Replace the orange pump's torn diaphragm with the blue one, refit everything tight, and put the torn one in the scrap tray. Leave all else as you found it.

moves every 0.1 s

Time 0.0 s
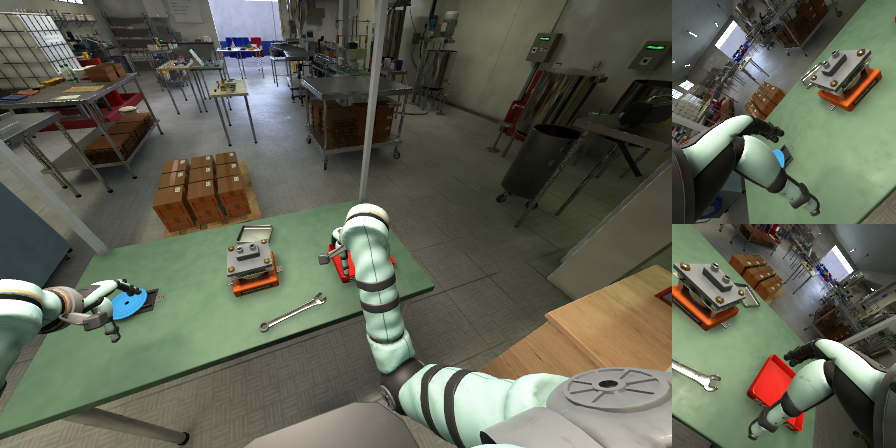C542 R507611343500600500473500596081t513490603i518589604m503590605e536622277 L397612306500600500527500404081t513510603i518411604m503410605e388607223 E484540

R501499499 L501498499
R501494499e499498503 L501494499
R501488499e498496508 L501487499
R501485499e496495509 L502483500
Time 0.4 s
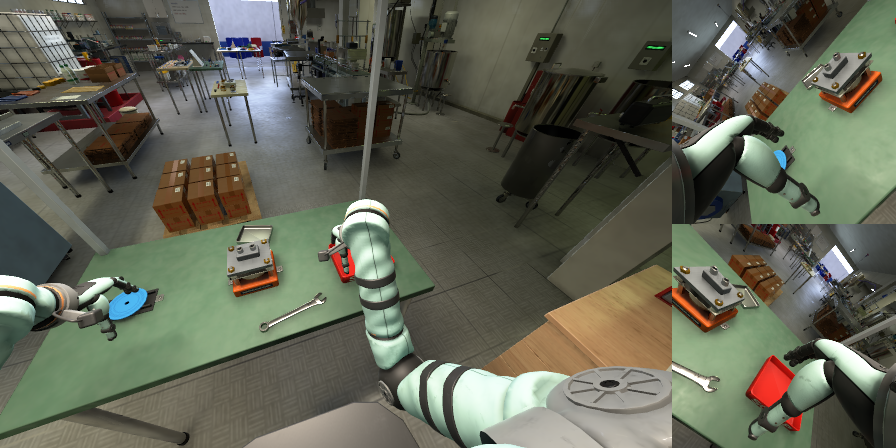C542 R507608343500600500473500596081t513490603i518589604m503590605e535621279 L397608306500600500527500404081t513510603i518411604m503410605e387605224 E484540

R502486500e494494508 L502485500
R502490500e497496506 L501489499
R501495499e502499505 L501494499
Re505500504
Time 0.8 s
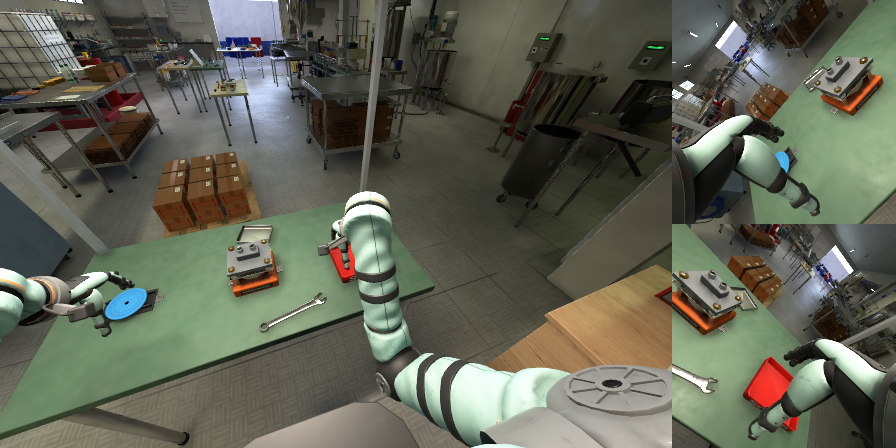C542 R507605343500600500473500596081t513490603i518589604m503590605e534619281 L397605306500600500527500404081t513510603i518411604m503410605e385602225 E484540

hold
hold
hold
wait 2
R503497499 L502497498
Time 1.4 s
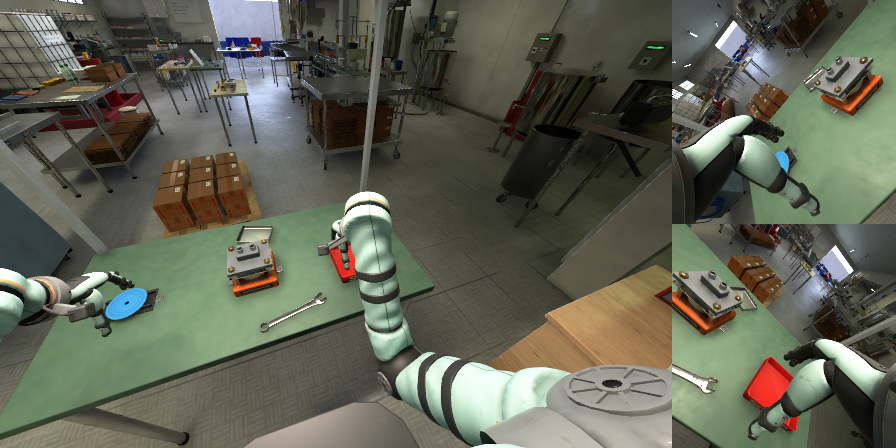C542 R507605343500600500473500596081t513490603i518589604m503590605e535619282 L397605306500600500527500404081t513510603i518411604m503410605e385603225 E484540

hold
L502498499
hold
hold
R501500499e506501503
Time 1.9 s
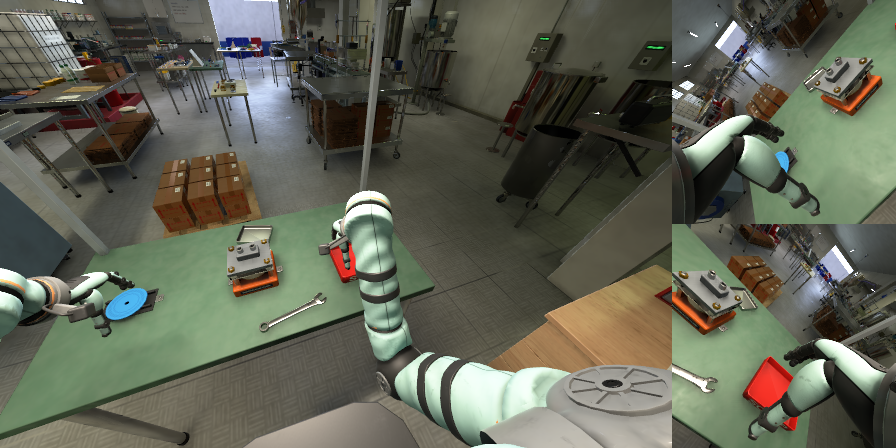C542 R507605343500600500473500596081t513490603i518589604m503590605e534619282 L397605306500600500527500404081t513510603i518411604m503410605e385602225 E484540

R501505499e516507510 L501504500e482483491
R502513500e524515517 L502513500e467468484
R502520500e518522514 L501520499e468468485
R501523500e505524506 L501522499e475471489
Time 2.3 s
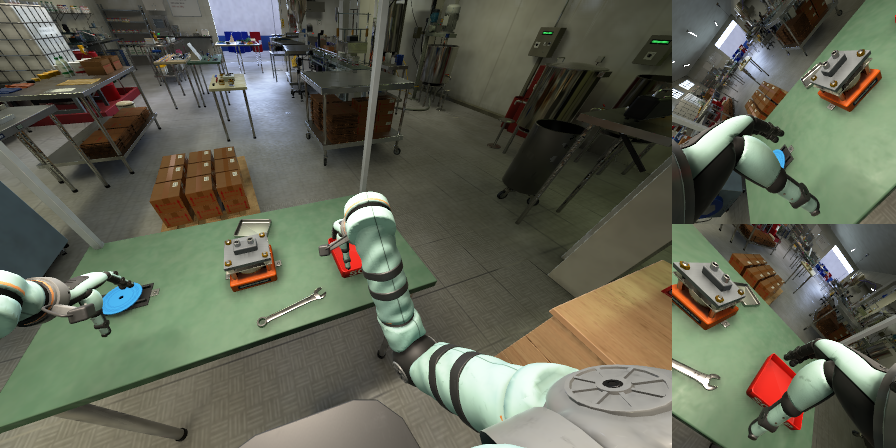C543 R508606341500600500473500596081t513490603i518589604m503590605e543618285 L398606304500600500527500404081t513510603i518411604m503410605e375585218 E484540

R500521500e504523506 L501520499e481473493
R501515499e500521507 L501515499e486475497
R502507498e493514503 L501506499e490473499
Re494505500 Le495478499
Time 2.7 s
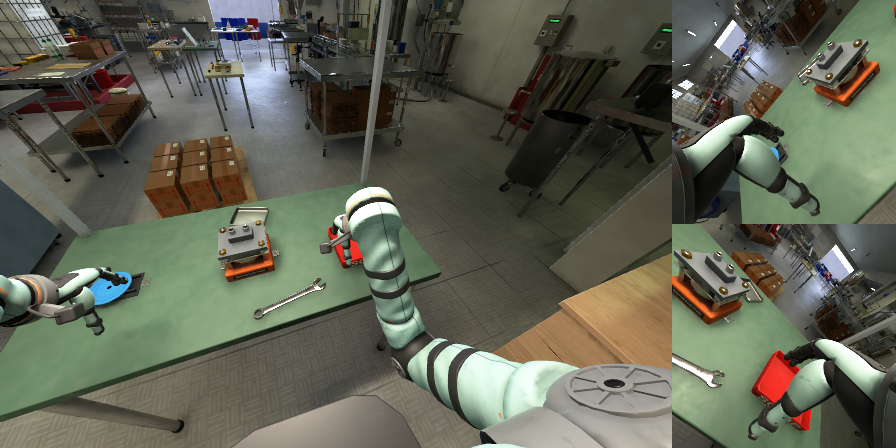C544 R509603337500600500473500596081t513490603i518589604m503590605e544619283 L399603301500600500527500404081t513510603i518411604m503410605e369565213 E484540

hold
hold
R502499499
L501499499
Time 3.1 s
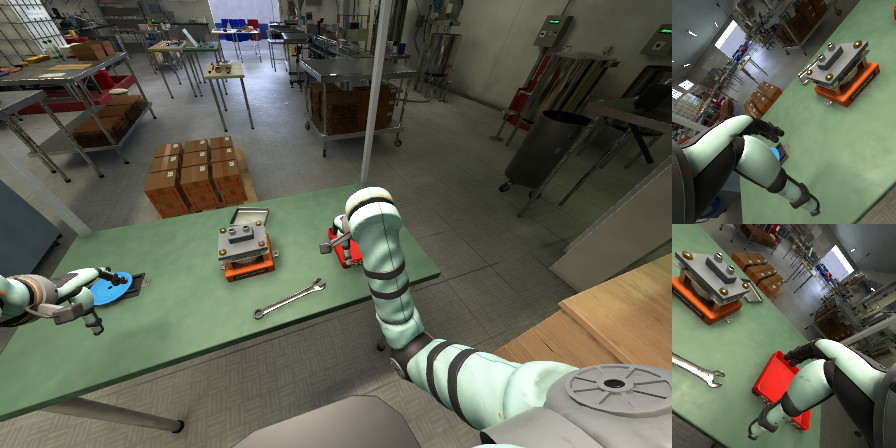C544 R509603337500600500473500596081t513490603i518589604m503590605e543619283 L399603301500600500527500404081t513510603i518411604m503410605e369563213 E484540

B503502501
B513507503
B525513505
B536519507
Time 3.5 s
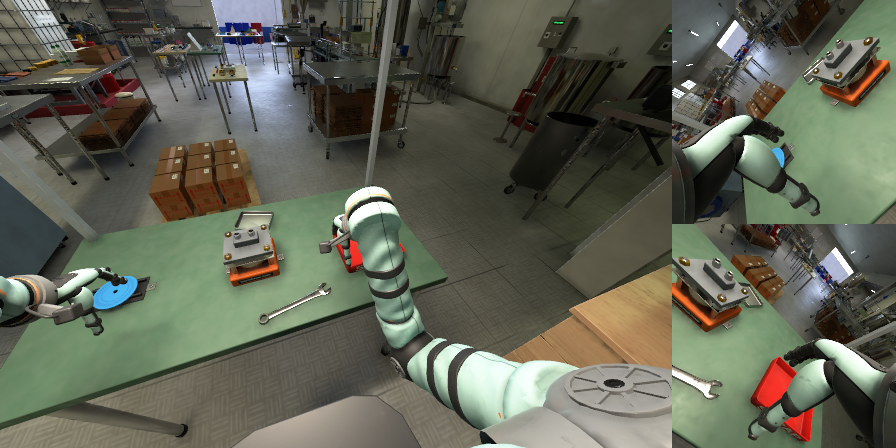C544 R508603338499600500473500596081t513490603i518589604m503590605e543619284 L398603302499600501527501404081t513510603i518411604m503410605e369563214 E484540

B545523509
B550526511
B550526511
B546524510
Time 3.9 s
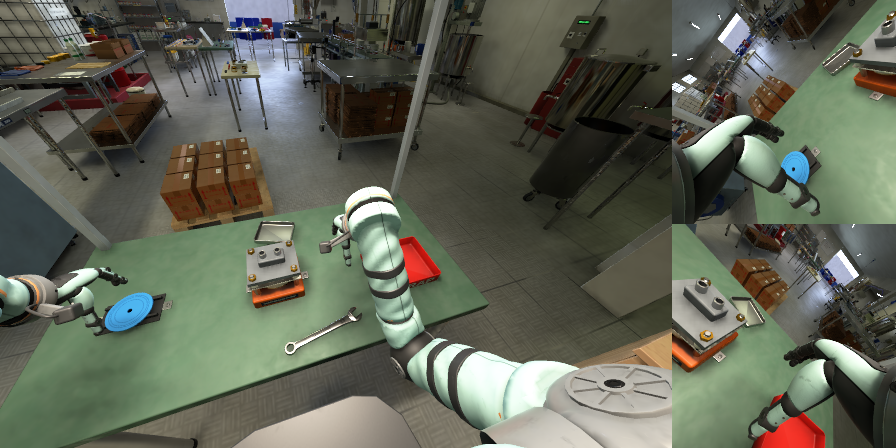C545 R509604337500600499473501596081t513490603i518589604m503590605e546619280 L399604301500600500527500404081t513510603i518411604m503410605e372563210 E484540

B538520508
B527515506
B515508503
hold
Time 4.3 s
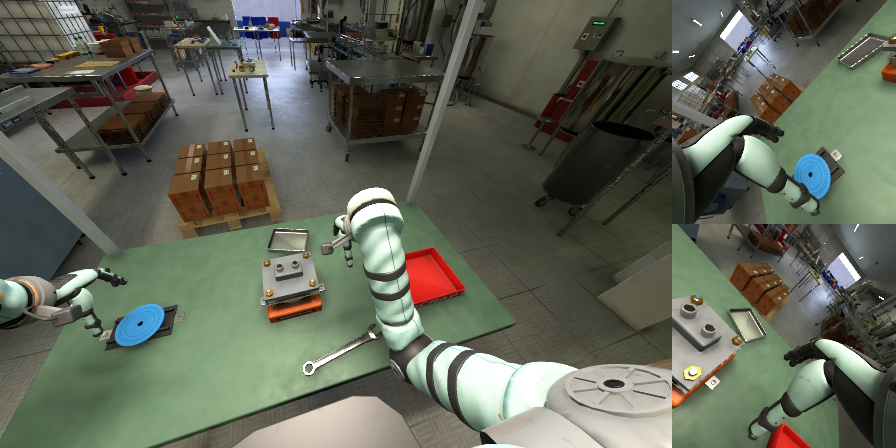C545 R510604336500600499473501596081t513490603i518589604m503590605e545619281 L400604300500600500527500404081t513510603i518411604m503410605e371562211 E484540

hold
hold
hold
hold
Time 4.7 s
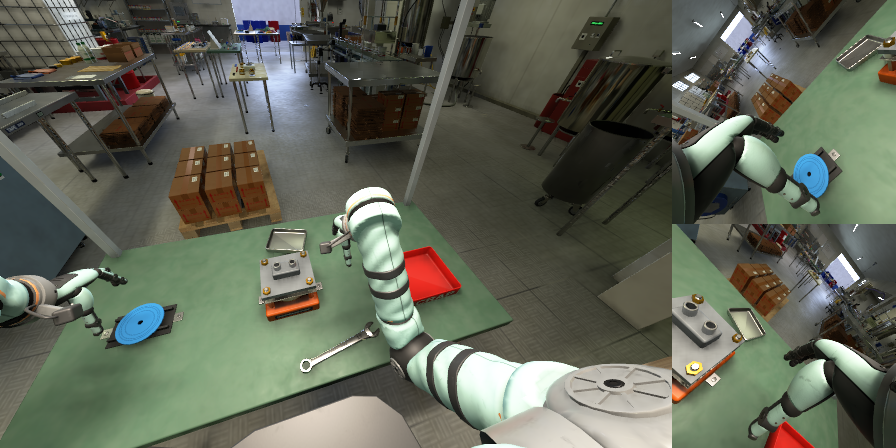C544 R508604338500600500473500596081t513490603i518589604m503590605e542619284 L398603301500600500527500404081t513510603i518411604m503410605e368563213 E484540

hold
hold
hold
hold
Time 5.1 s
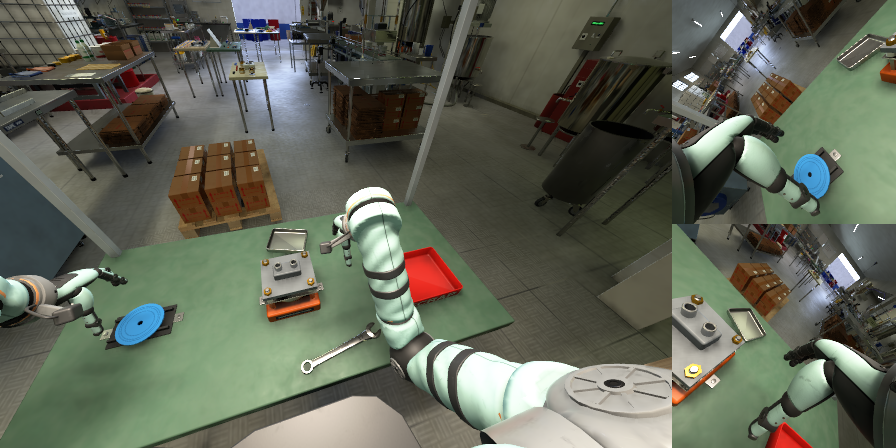C544 R509604337500600500473500596081t513490603i518589604m503590605e543619283 L399603301500600500527500404081t513510603i518411604m503410605e369563212 E484540

L502498499
E508501
E529504
E552508
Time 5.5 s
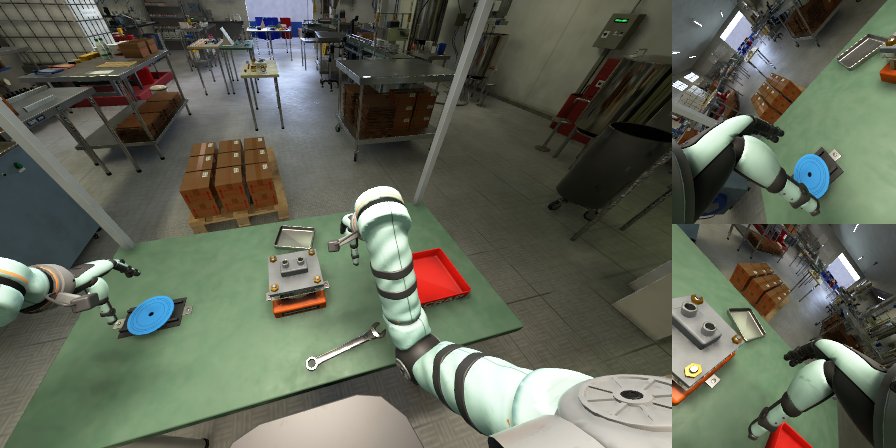C545 R516603337500600500480500598081t513490603i518589604m503590605e547619280 L404603308500600500520500402081t513510603i518411604m503410605e368563222 E488540

E562510
E551508
hold
hold
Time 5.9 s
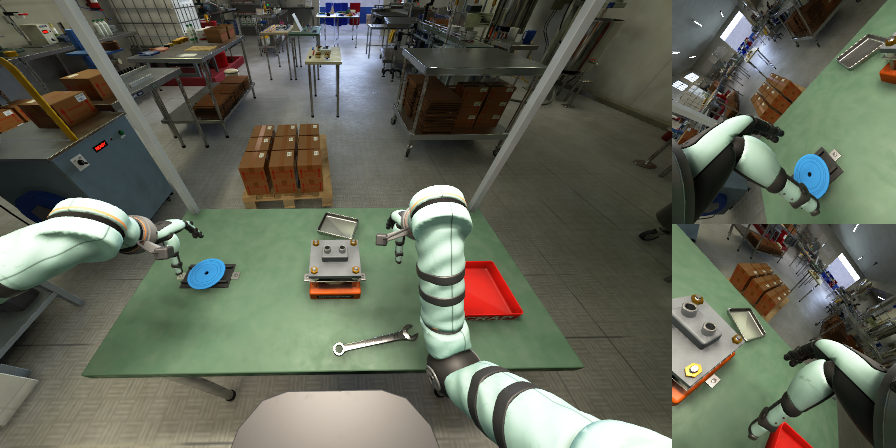C547 R538603332500600500500500600081t513490603i518589604m503590605e556618271 L422603326500600500500500400081t513510603i518411604m503410605e370562249 E500542

hold
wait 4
Lm500501500
Li498500500m500516499
Li497500500m500537488
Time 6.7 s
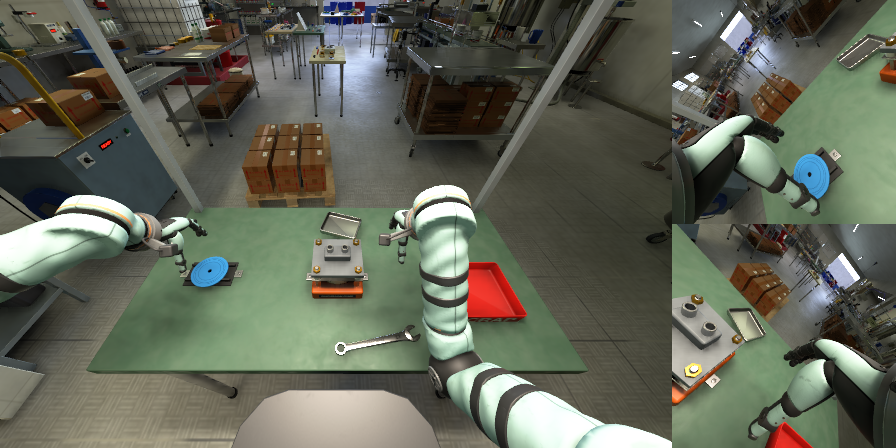C547 R538603332500600500501500600081t513490603i518589604m503590605e557618270 L423603327500600500499500400081t513510603i517411604m503415605e370562250 E500542

Li496500500m501547468
Li497500500m502535463
hold
Li499500500
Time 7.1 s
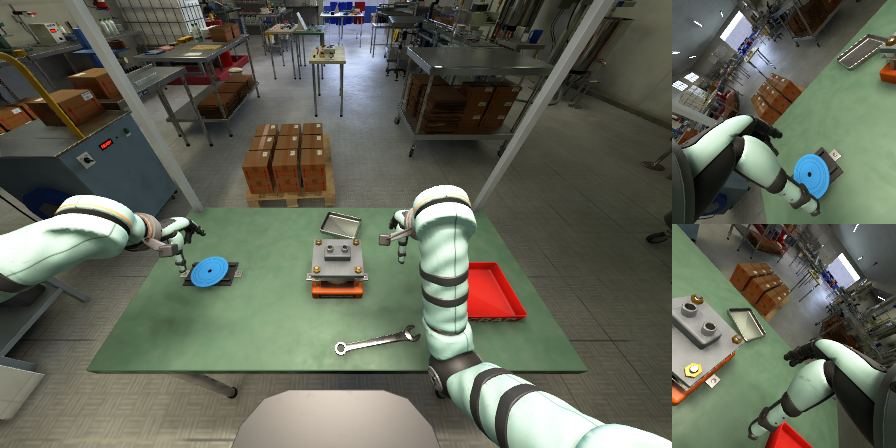C547 R538603332500600500501500600081t513490603i518589604m503590605e557618270 L423603327500600500499500400061t513510603i513411604m505462569e370562250 E500542

Lm500502494
Lm500500495
Rm500499500 Lm500500497
Ri498500500m500484499
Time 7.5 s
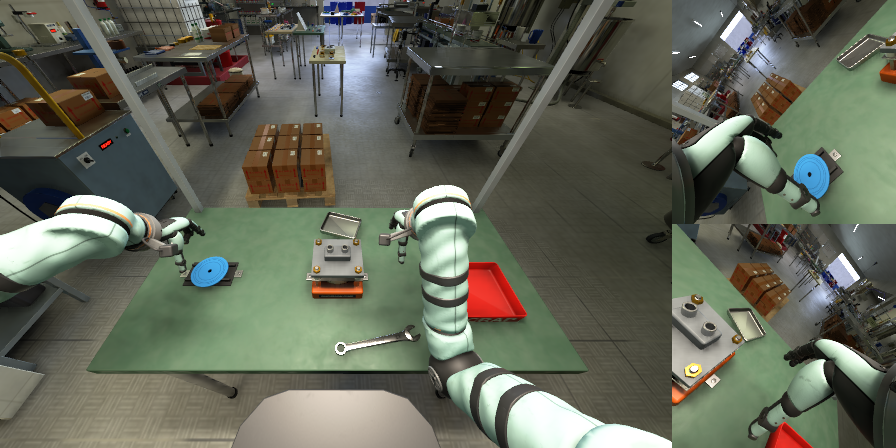C547 R538603332500600500501500600081t513490603i518589604m503589605e557618270 L423603327500600500499500400061t513511603i513411604m505463563e370562250 E500542

Ri496500500m500463488
Ri496500500m501453468
Ri497500500m502464463
Rm501484473
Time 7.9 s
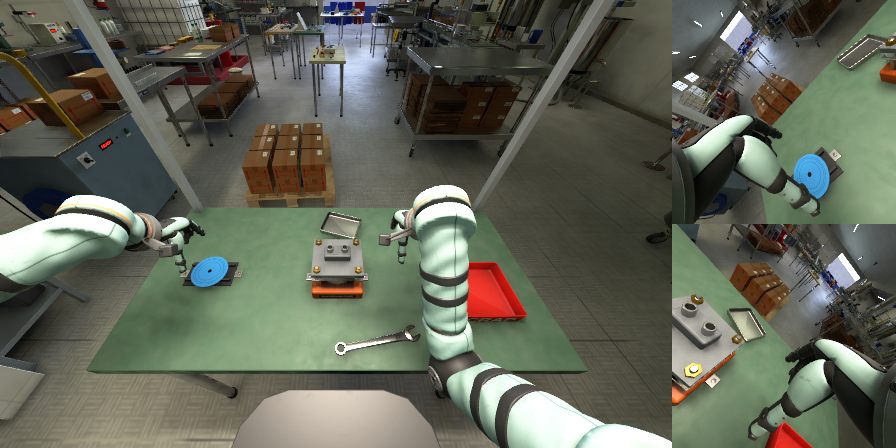C547 R538603332500600500501500600062t513490603i514589604m504541578e557618270 L423603327500600500499500400061t513511603i513411604m505464563e370562250 E500542

Rm501496488
Rm500499494
Rm500500496
R500497499501500500500m500500497
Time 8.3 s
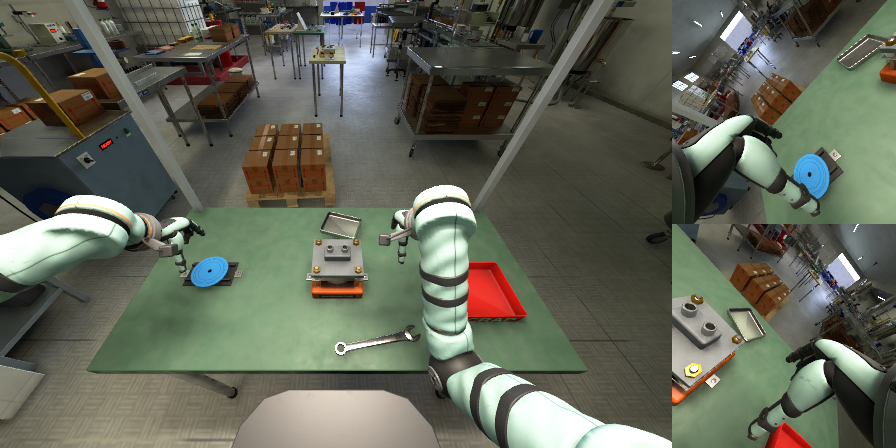C547 R538603332500600500501500600061t513489603i513589604m505536564e557618270 L423603327500600500499500400061t513511603i513411604m505464563e370562250 E500542

R494490501504499501500e509496507
R486481503507497502500e520491516
R478474503510495502500e530484524
R471472499511493502500e540475531
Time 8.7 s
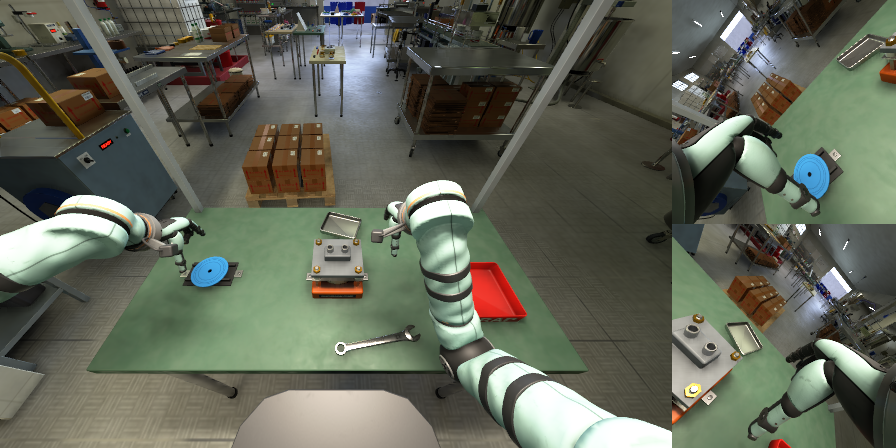C547 R532596334498600510497490599061t513489603i513589604m505537562e564614277 L423603327500600500499500400061t513511603i513411604m505464563e370562250 E500542

R470478493509492503500e549465533
R475489487505493502500e554456532
R487502482500496501500e555447528
R502513481495501500500e553442520
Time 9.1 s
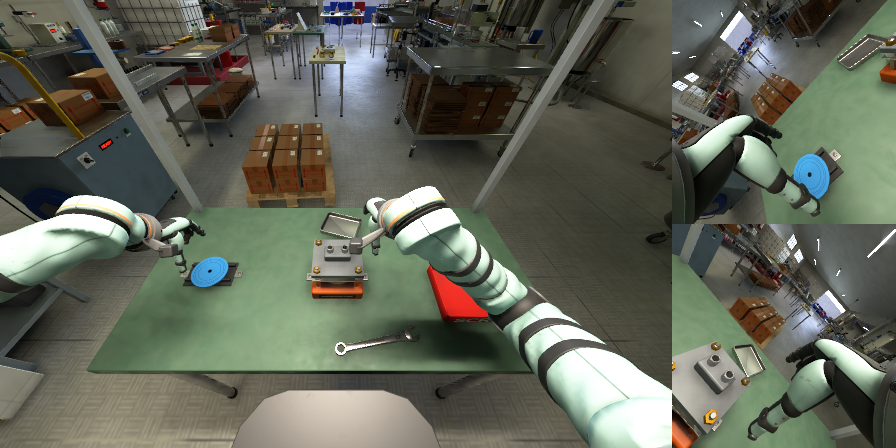C547 R521591329496598518488482598061t513489603i513589604m505537562e586596290 L423603327500600500499500400061t513511603i513411604m505464563e370562250 E500542

R517519482491506499500e548441512
R527519485489510499500e541446504
R530517488489512499500e533454498
R527511491492511499500e523465496
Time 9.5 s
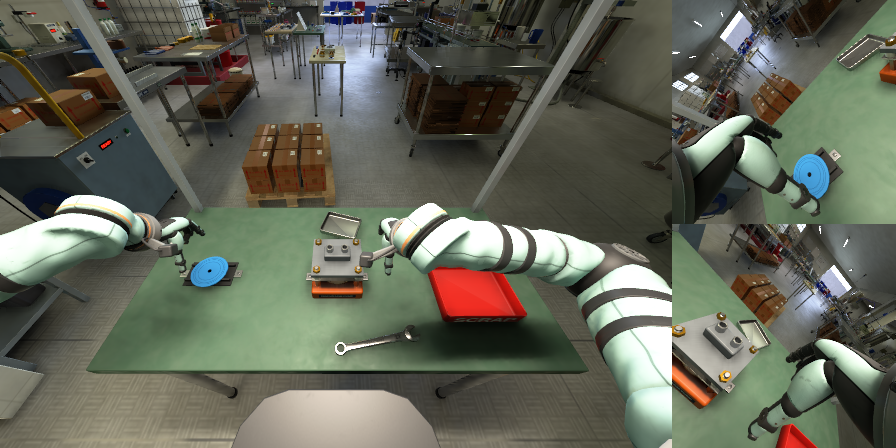C547 R531600322500600505501495600061t513489603i513589604m505537562e604572292 L423603327500600500499500400061t513511603i513411604m505464563e370562250 E500542

R518505494495508500500e514479496
R508502496497504500500e506490499
R502499498e501497500
hold
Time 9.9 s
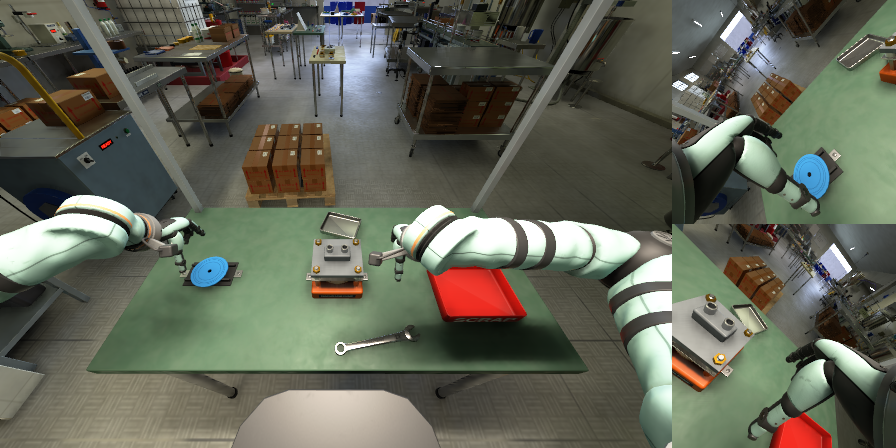C547 R535602321500600500509500600061t513489603i513589604m505537562e608566292 L422603327500600500499500400061t513511603i513411604m505464563e370562250 E500542

hold
R501499499 L512498497t500498501i500502501
L524498496500499500500t500493501i500507501
L535498496500498500500t500488501i500511501
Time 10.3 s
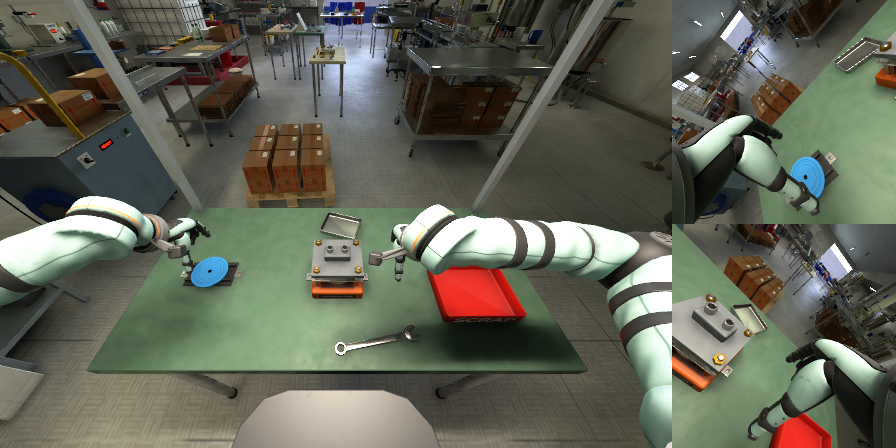C547 R536602321500600500509500600061t513489603i513589604m505537562e608567292 L428603326500600500500500400057t513509604i513414605m505464563e371564254 E500542

L543498495500497500500t500488501i500512501
L546498494i500512500
L546498494500498500500t500494499i500512500
L546498494500497500500t500497498i500511500
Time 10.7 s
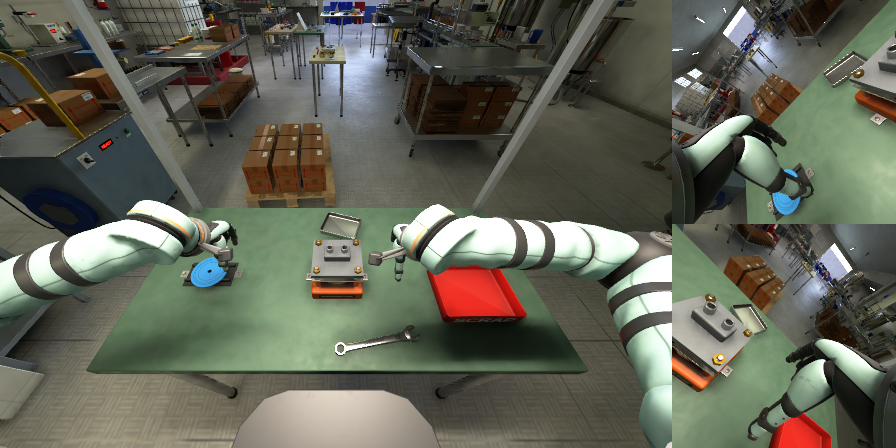C547 R535602321500600500509500600061t513489603i513589604m505537562e608567291 L447603324500600500504500400037t513496605i513430605m505464563e380571271 E500542

L546498493500498500500t500493499i500512500
L545498494500498500500t500490500i500505500e537507541
L542498494500497500500t500489500i500506500e537503537
L534498495t500489500
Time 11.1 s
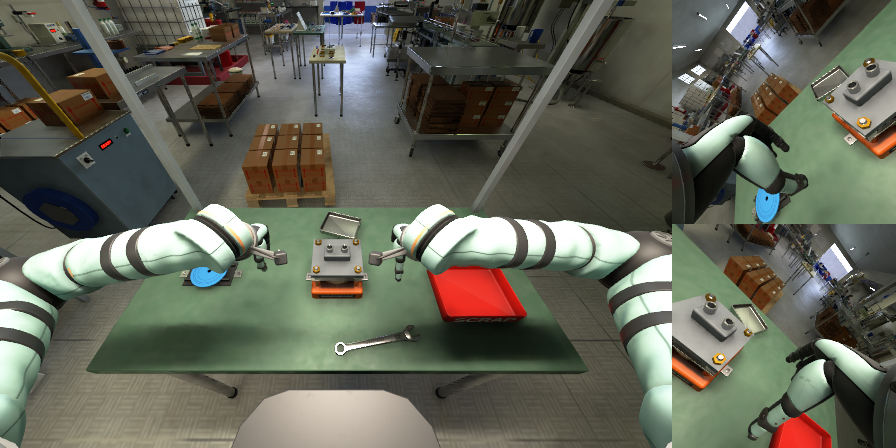C547 R535602321500600500509500600061t513489603i513589604m505537562e608566291 L467602321499600500508500400022t513486605i513439606m505464563e396573289 E500542

L523497496t500497500i500507499m500500499
L511498497500499499500t501485496i502519494m500500498
Lt500497500i499500500m500499500
Lt500491498i500505499m500500499
